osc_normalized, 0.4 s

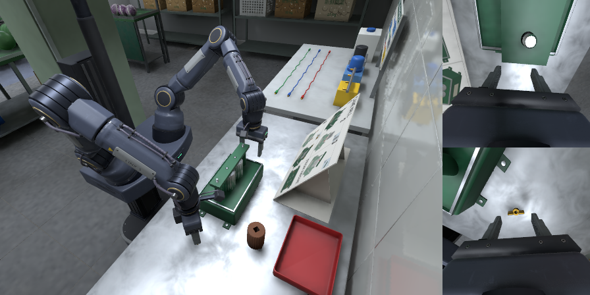R 475 -243 61, 0 0 -100, 70 -72 0, 64. L 495 141 81, 0 0 -100, -100 2 0, 64. Base. Camera 757 -508 710, -40 64 -66, 87 48 -6

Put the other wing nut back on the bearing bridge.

[0.000, 0.000, 0.000, 0.000, 0.000, 0.000, -0.17, -0.005, 0.000, -0.096, 0.000, 0.000, 0.000, -0.17, 0.000, 0.000, 0.000]
